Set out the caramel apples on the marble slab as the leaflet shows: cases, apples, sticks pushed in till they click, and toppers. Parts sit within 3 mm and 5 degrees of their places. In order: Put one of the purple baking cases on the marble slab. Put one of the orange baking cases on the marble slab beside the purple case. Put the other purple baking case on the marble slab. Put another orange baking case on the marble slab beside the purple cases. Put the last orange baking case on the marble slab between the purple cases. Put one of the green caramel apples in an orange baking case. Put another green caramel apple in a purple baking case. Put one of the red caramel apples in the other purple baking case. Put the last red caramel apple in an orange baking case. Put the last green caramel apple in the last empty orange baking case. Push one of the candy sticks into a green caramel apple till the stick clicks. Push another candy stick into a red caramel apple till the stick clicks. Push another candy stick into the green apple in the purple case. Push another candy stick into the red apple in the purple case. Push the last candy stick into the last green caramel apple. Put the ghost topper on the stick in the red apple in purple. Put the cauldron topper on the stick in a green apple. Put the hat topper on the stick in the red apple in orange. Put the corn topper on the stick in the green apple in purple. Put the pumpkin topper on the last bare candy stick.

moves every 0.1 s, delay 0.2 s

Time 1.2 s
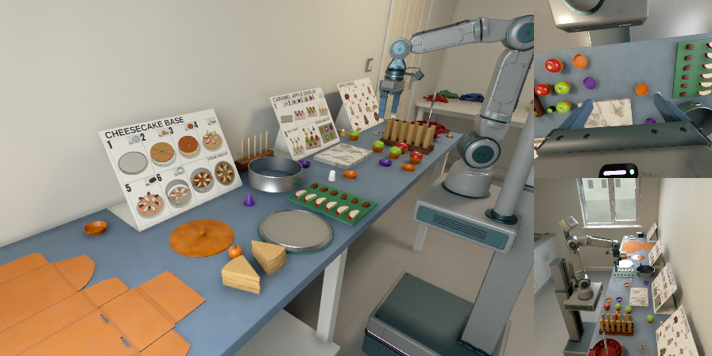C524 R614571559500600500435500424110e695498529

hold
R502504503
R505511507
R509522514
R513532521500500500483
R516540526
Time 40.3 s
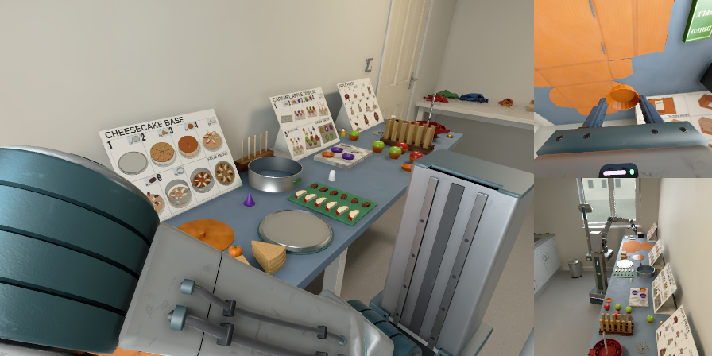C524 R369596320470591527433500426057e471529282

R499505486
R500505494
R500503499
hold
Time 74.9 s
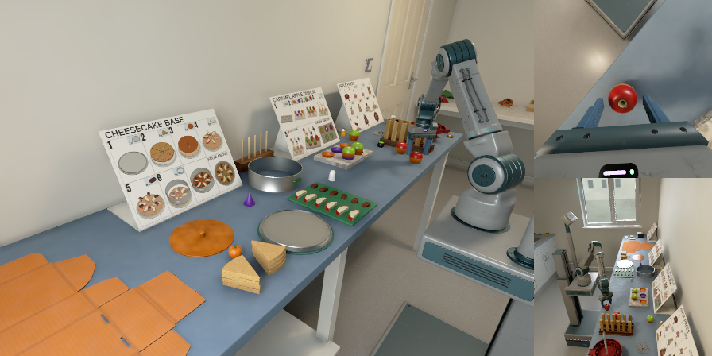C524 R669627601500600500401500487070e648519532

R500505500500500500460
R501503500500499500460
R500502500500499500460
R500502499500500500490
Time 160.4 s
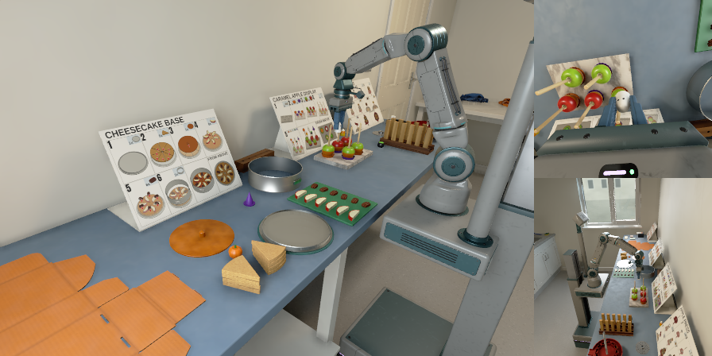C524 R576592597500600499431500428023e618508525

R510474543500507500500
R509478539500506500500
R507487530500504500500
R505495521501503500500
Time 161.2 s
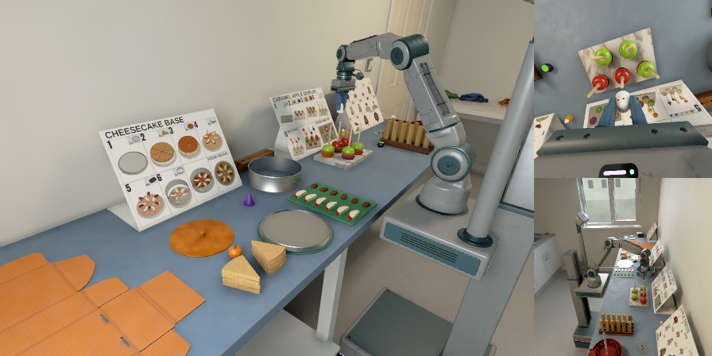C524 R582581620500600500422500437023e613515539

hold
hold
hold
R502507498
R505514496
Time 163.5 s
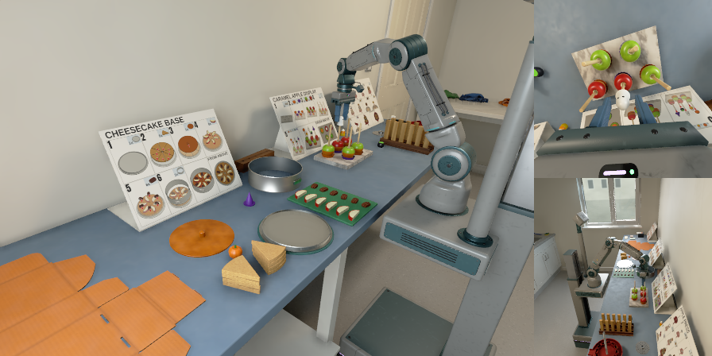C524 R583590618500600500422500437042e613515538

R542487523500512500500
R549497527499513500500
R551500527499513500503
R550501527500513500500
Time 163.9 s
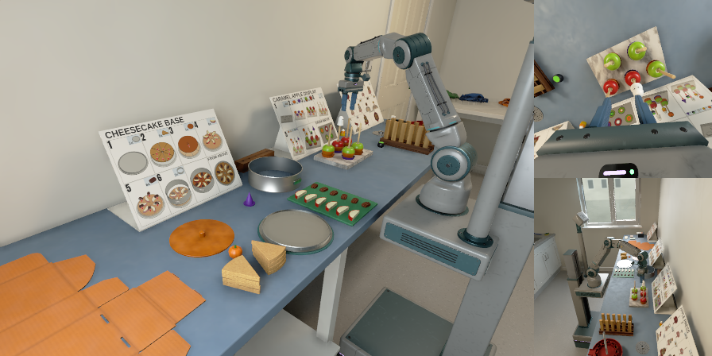C524 R596581625500600500414500450042e618515542

R550500527501512500500e509509521
R551500527501513500500
R550500527500513500500
R550500527500513500500
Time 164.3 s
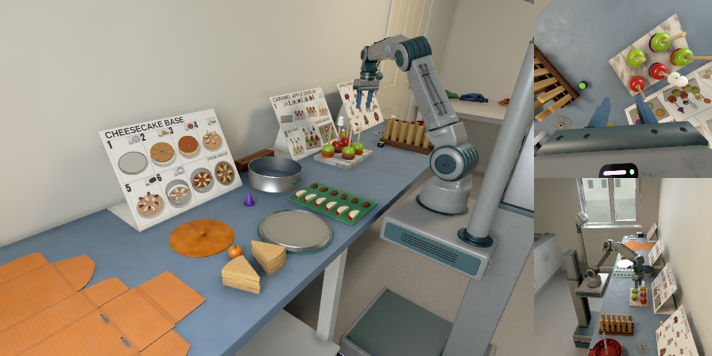C524 R616581636500600500406500466045e622518550

R550502527500512499503
R547507525500513499500
R542516522500513500500
R530532515500513500500
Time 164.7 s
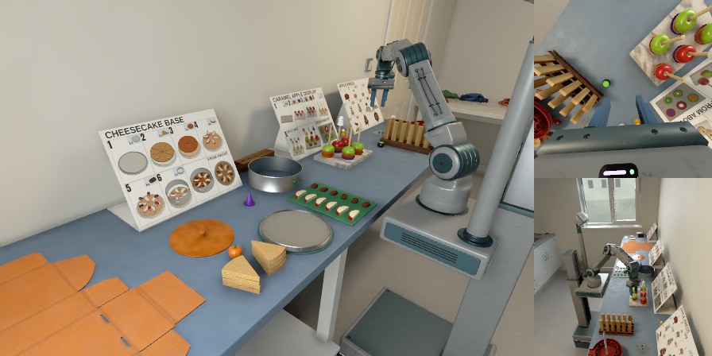C524 R635582647500600500401500483048e629525562

R517547508501513500500
R507556503501513500500
R504556502501512500500e490514509
R503554501500512499500
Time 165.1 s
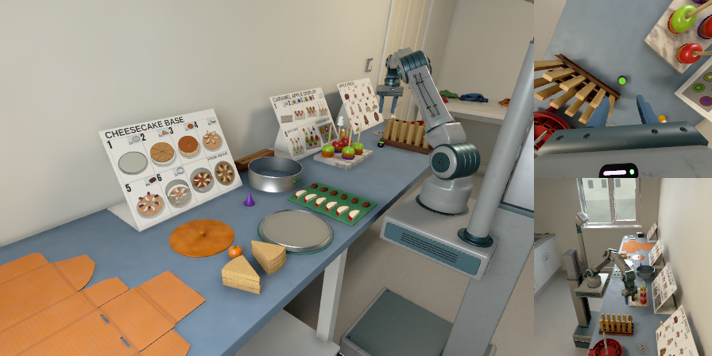C524 R646596653500600500400500502048e630531568

R501549500500511499500
R500539500500509500500
R501528500501506500500
R501516500
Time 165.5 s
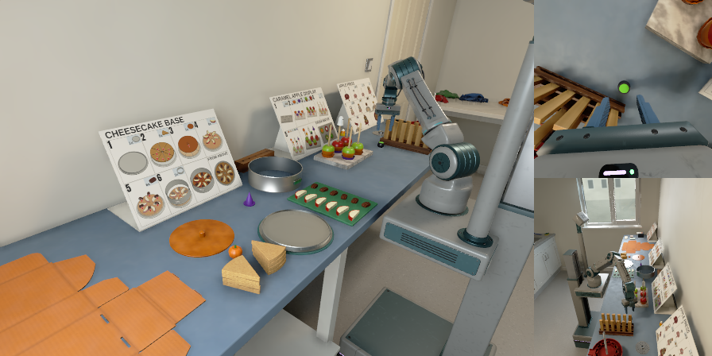C524 R647617654500600499402500518048e627537572

R500509499500501500500
hold
hold
hold
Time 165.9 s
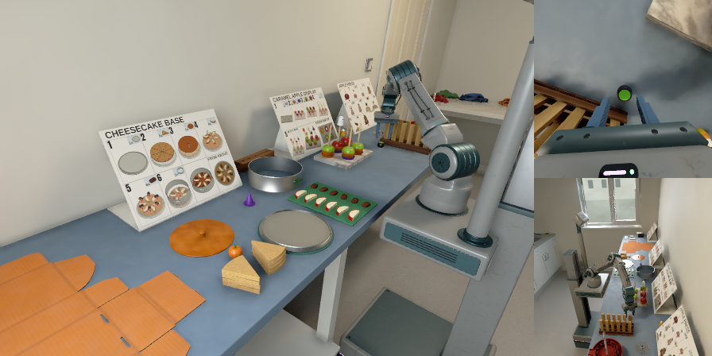C524 R647624654500600500402500522048e627539573

hold
hold
R498508500
R497516500
R497522500
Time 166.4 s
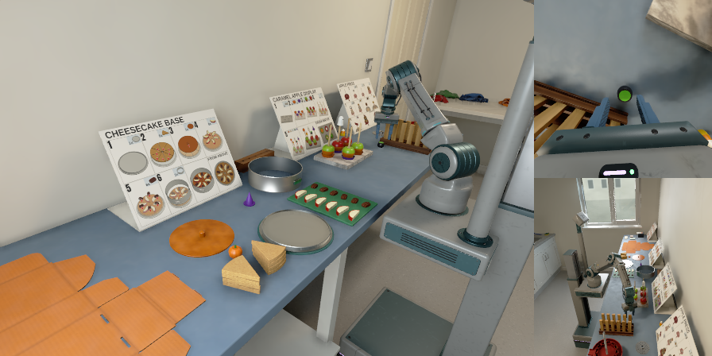C524 R647624654500600500402500522048e627539573

R499521500
R500516499
R500509500501500500460
R500504500500500500460
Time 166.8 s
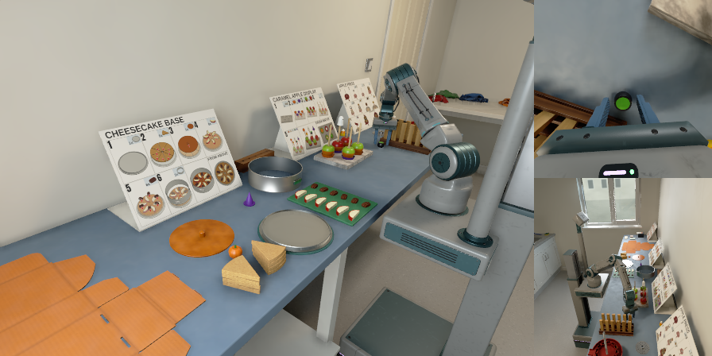C524 R646632654500600500402500522048e626542575

R500502500500500500460
R500501500500500500490
R500501500500500500490
R500501500500500500490
hold
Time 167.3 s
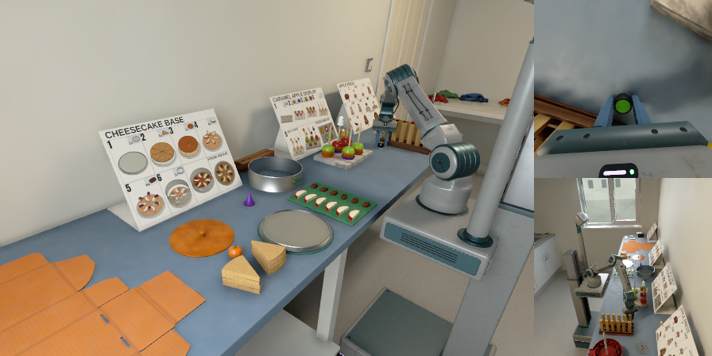C524 R646633654500600500402500521032e626542575

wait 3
R499492499
R497482497
R490469491
R482463483
R474460477
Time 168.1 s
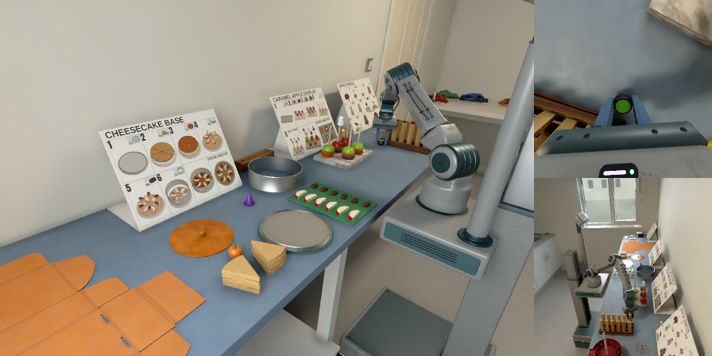C524 R645627652500600500402500522032e625538572

R470460472e483471466
R467460470
R466461470
R467461470
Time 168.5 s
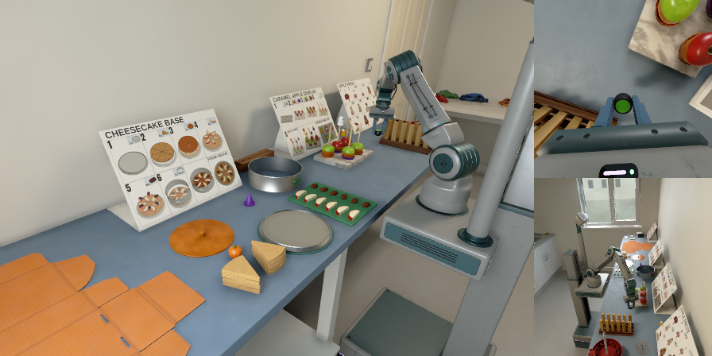C524 R633611642500600501402500521032e619526559

R467462470
R466462469
R466463469
R467464471
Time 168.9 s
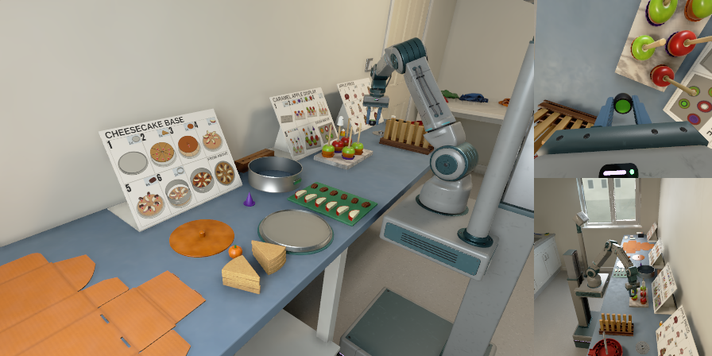C524 R620596629500600500402500521032e617516544

R470468473
R475478477
R481488483
R489497491
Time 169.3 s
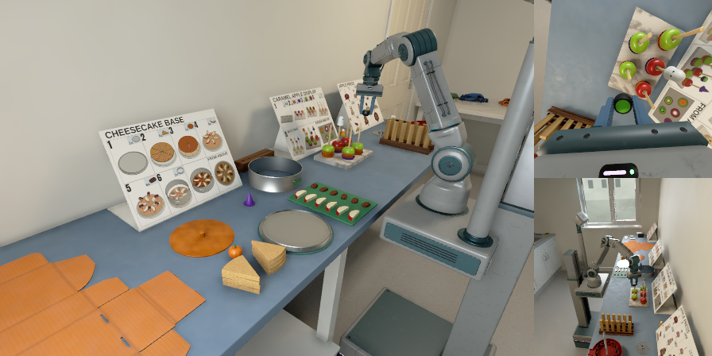C524 R609583618500600500402500521032e618510532

R495501496
hold
R500501500
hold
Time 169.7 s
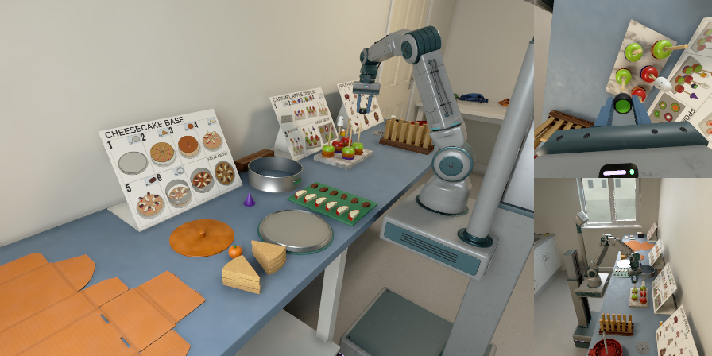C524 R606583615500600500402500521032e619509530

hold
R500507498
R499515495
R498521495
R499522497
R500519499
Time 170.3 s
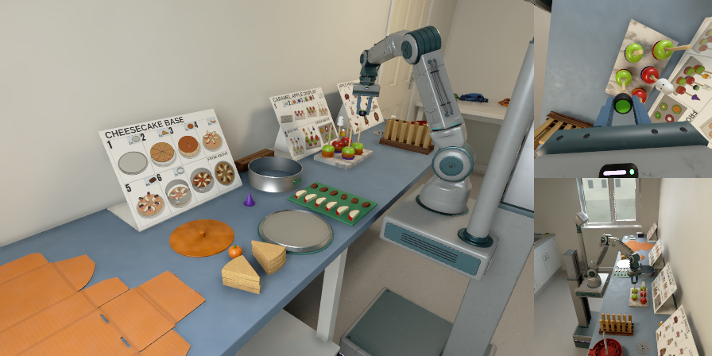C524 R605587614500600500402500521032e618509530

R500513499
R500509500
R500509500
R500508500e495502501
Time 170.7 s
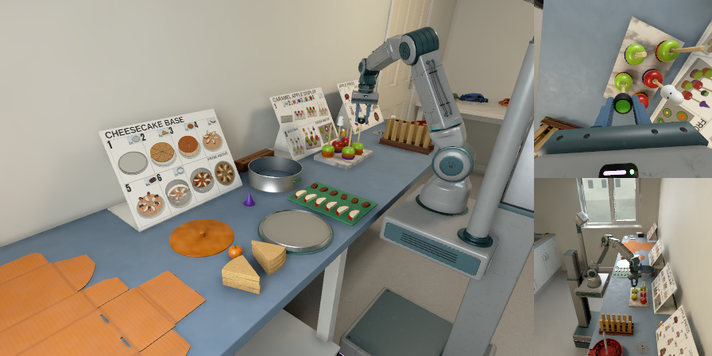C524 R605593614500600500402500521032e617510531

R500506500500500500516e495502500
R500503500
R500502500
hold
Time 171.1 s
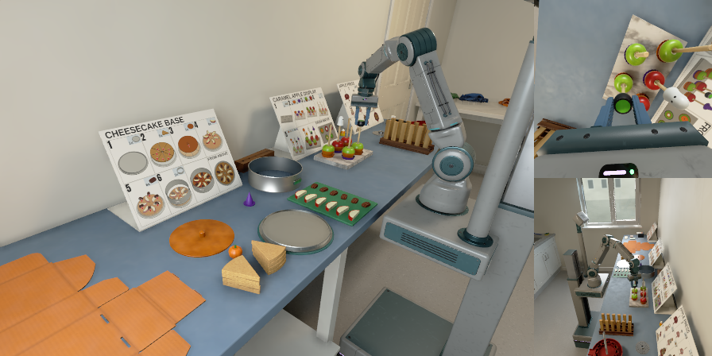C524 R605596614500600500402500521047e615511531

hold
hold
R500491500
R499482499500499500500
R492473492500498500500
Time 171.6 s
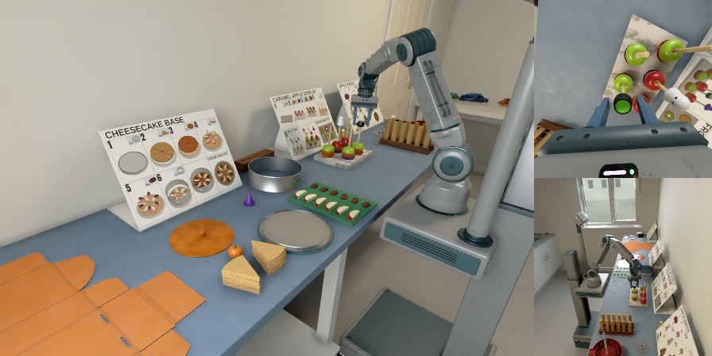C524 R605596614500600500402500521048e616511531

R483472483500497500500
R471479472500495500500
R464491464500495500500
R459499460500495500500
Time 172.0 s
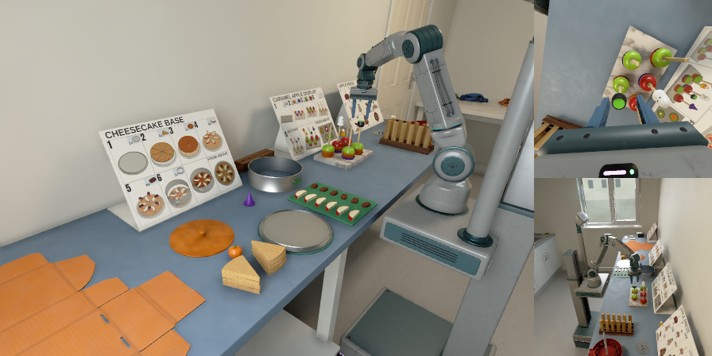C524 R599586607500600500402500517048e619507525

R458501459500495500500
R458500459500495500500
R459500459499495500500
R459500459499495500500
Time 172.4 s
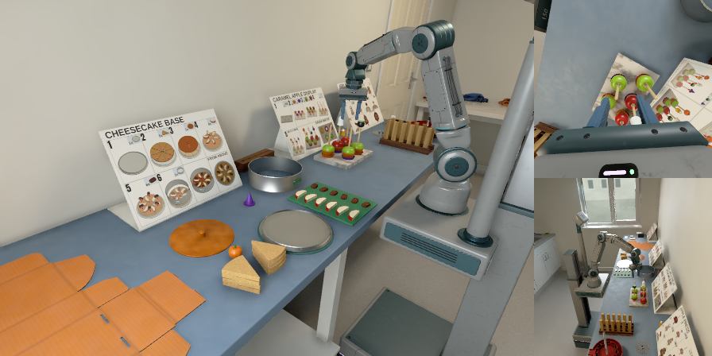C524 R583586591500600501401500510048e621504515

R459500459500495501500
R458500459500495501500
R459500459500495500497
R458501459500495500500e488503487
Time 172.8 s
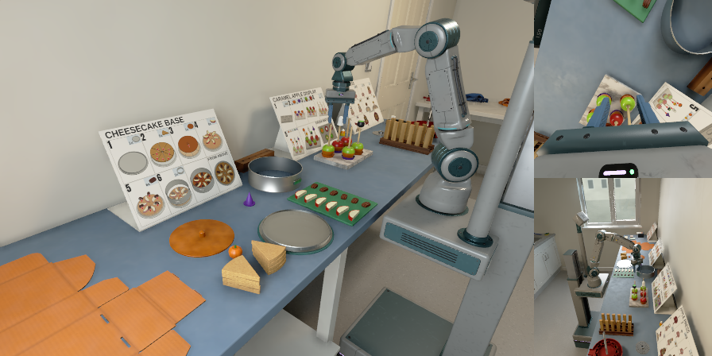C524 R567585574500600500400500503048e621503510

R458500459500495500500
R459500459499495500500
R459500459499495500500
R459501459500495501500
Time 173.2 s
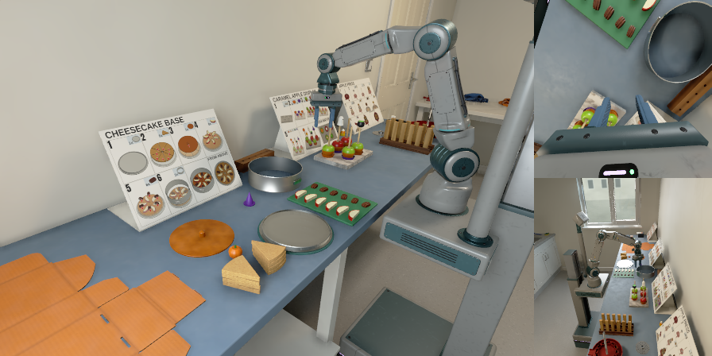C524 R550585557500600500400501496045e616505505

R458500459500495501500
R459500459500494500500
R458500460500494500497
R458501459500495500500
